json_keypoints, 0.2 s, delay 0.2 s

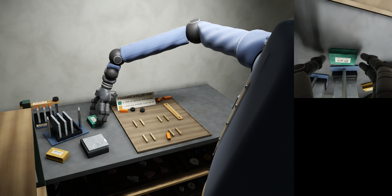R 902 -310 898, 18 33 -93, -88 48 0, 101, tips 0 -63 177, 15 61 178, -15 61 179. Camera 97 611 1654, 41 -78 -46, -87 -49 5
{"arm": {"points": [880.6, -349.2, 1009.6, 955.2, -338.7, 898.2, 848.7, -280.4, 898.6], "thumb": [0.0, -62.7, 176.6], "index": [15.2, 61.5, 178.4], "middle": [-15.2, 61.0, 178.6]}}

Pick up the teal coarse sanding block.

{"arm": {"points": [884.2, -341.2, 988.1, 959.2, -331.0, 876.9, 852.5, -272.4, 876.9], "index": [15.2, 61.9, 178.4], "middle": [-15.2, 61.4, 178.6]}}
